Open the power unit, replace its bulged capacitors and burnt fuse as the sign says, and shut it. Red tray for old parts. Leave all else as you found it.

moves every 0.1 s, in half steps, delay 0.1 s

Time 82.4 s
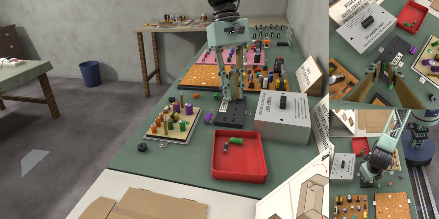C528 R559592443506594466402500482027e475452409

R500494500
R500486500500500502500
R500472500505500505500
R500464500512500510500
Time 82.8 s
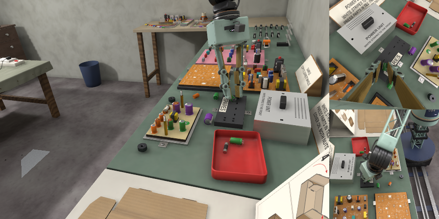C528 R559590443506594466402499482027e475451408

R499468496525498518500
R501478494537496526500
R501488494550496530500
R499496496558496531500
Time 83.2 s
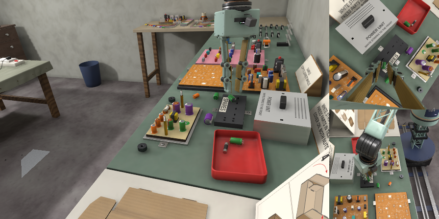C528 R559584443494599484403490478027e478444400

R501500494561498526500
R503500493562500522500
R501498494561504516500
R501498494559508511500
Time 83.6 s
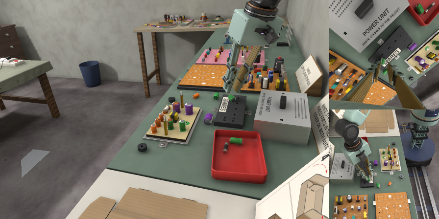C528 R558584442478595523405485471027e488440381

R501498494556510505500
R503500493553512499500
R503508493546514496500
R503518493536516496500
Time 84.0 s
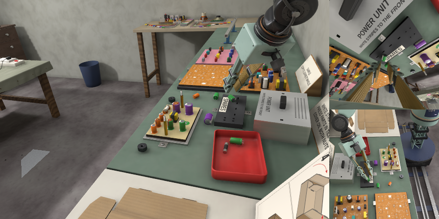C528 R559584441480580557404494474027e494437365

R503532495524512496500
R501540496512506498500
R500532498506502499500
R500520500502502500481
